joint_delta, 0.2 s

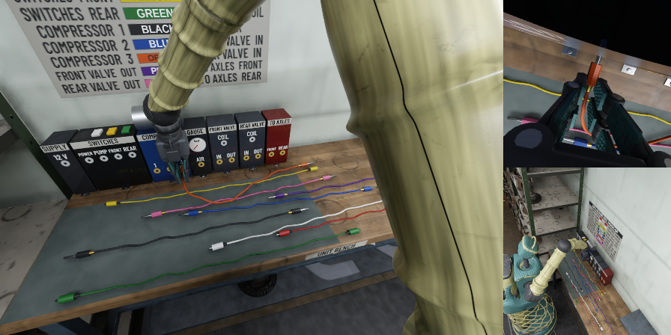R joints 146 -13 35 98 -17 -45 37, 665 184 62, 8 1 -100, 18 -98 0, 14. Torso joints 514. Head -4 39. Camera 131 -7 500, 78 -5 -62, -7 -100 0

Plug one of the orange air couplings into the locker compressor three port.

R498495491491493519502487
